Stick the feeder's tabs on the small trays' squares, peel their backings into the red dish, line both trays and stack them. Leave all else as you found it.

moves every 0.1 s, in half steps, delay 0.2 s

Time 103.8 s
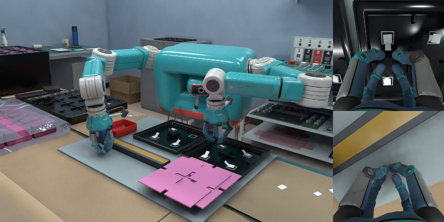C518 R450603484513599504458510410010t500494624i510500624m500517624r483500625e437543553 L546598494514598516598485508022t500518623i518500623m500483623r482500623e610548472

R576440540500484500500t500504497i493500496m500492497r509500496
R592450548500480500500
R602468553500480500500t500504497
R605482556500480500500
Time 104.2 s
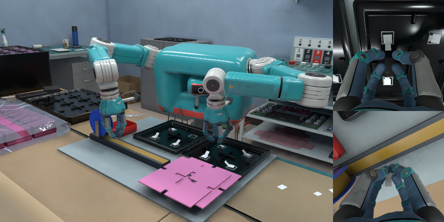C518 R462591490512599505467509406008t500496624i508500624m500517624r483500624e435533556 L546597494514598516598485508022t500518623i518500623m500483623r482500623e610548472

R607492557500480500500m500491496e514482495
R609496555501480498500e524482488
R609498557502482499500i495500497e531484484
R609498557500482500500t500503498
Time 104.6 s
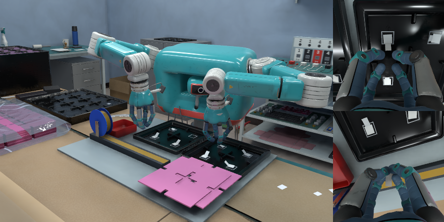C518 R485588502511599507482509402008t500496623i508500624m500518624r483500624e436528557 L546598494514598516598485508022t500518623i518500623m500483623r482500623e610548472

R607502557500480500500
R605508554501480498500
R602522553501480498500
R594534551501482498500t500502498i495500497e557510472
